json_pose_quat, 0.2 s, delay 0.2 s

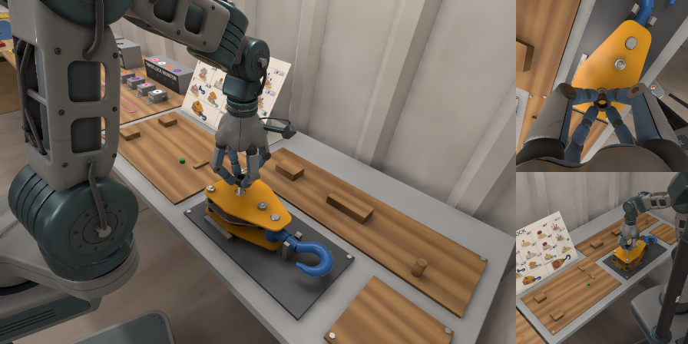R 474 28 123, 0 1 -100, -100 -1 0, 26, tips 0 -22 156, 23 0 157, 0 23 157, -22 0 157. Base. Camera 252 -461 540, 38 70 -60, 90 -44 5
{"arm": {"position": [0.474, 0.028, 0.123], "rotation": [0.004, -0.712, 0.702, 0.001], "gripper": 0.026, "thumb": [0.000, -0.022, 0.156], "index": [0.023, 0.000, 0.157], "middle": [0.000, 0.023, 0.157], "ring": [-0.022, 0.000, 0.157]}, "base": [0.000, 0.000, 0.000]}

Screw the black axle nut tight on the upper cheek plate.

{"arm": {"position": [0.475, 0.030, 0.117], "gripper": 0.012, "thumb": [0.000, -0.014, 0.153], "index": [0.009, 0.000, 0.150], "middle": [0.000, 0.008, 0.150], "ring": [-0.008, 0.000, 0.150]}}
